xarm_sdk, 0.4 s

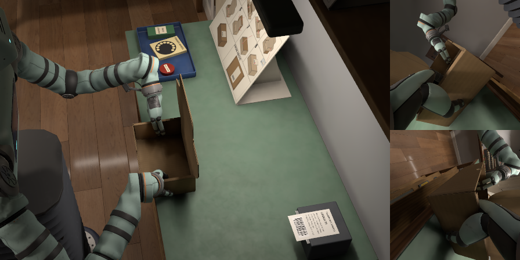R 483 -112 815, 49 -4 -87, 6 100 -2, 3, tips 10 29 104, 17 45 103, 5 46 103. L 489 112 826, 15 -18 -97, -1 98 -18, 5, tips 13 -32 102, 17 -49 104, 3 -50 105. Base. Camera 399 -1007 2095, 12 65 -75, 98 -19 -1
right.set_servo_cartesian([483.1, -112.5, 815.3, -178.9, 29.4, 177.1])
right.set_gripper_position(34)
right.move_thumb(9.7, 29.4, 104.1)
right.move_index(16.6, 44.8, 103.1)
right.move_middle(5.4, 45.7, 102.9)
left.set_servo_cartesian([488.8, 111.8, 825.6, -169.3, 8.5, -177.9])
left.set_gripper_position(49)
left.move_thumb(12.8, -32.5, 102.1)
left.move_index(17.5, -48.9, 103.9)
left.move_middle(3.3, -50.5, 104.6)
base.move(0.0, 0.0, 0.0)

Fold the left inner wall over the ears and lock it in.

right.set_servo_cartesian([483.5, -112.2, 812.1, -179.0, 29.4, 177.2])
right.set_gripper_position(4)
right.move_thumb(13.8, 57.4, 91.1)
right.move_index(16.5, 30.4, 95.6)
right.move_middle(4.4, 35.0, 96.3)
left.set_servo_cartesian([487.2, 109.5, 817.3, -173.2, 21.3, -176.5])
left.set_gripper_position(0)
left.move_thumb(14.8, -40.6, 100.0)
left.move_index(17.9, -44.0, 102.7)
left.move_middle(3.3, -49.5, 103.5)
base.move(0.0, -0.1, 0.0)
